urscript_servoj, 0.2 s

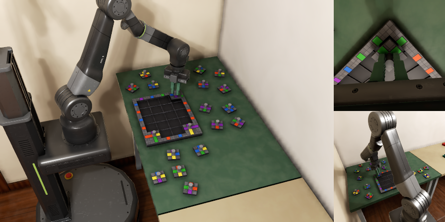R joints -19 39 89 -3 57 -30, 524 81 53, -7 -7 -99, 78 -63 -1, 14. Torso joints 389. Base. Camera 143 -1078 1079, 20 70 -69, 96 -28 0
servoj([-0.3332, 0.6764, 1.5619, -0.0526, 0.9961, -0.5252])
rq_move(222)
set_torso([0.389])
set_base([0.000, 0.000, 0.0000])

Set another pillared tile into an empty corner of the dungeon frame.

servoj([-0.3370, 0.6945, 1.5751, -0.0597, 0.9593, -0.5154])
rq_move(234)
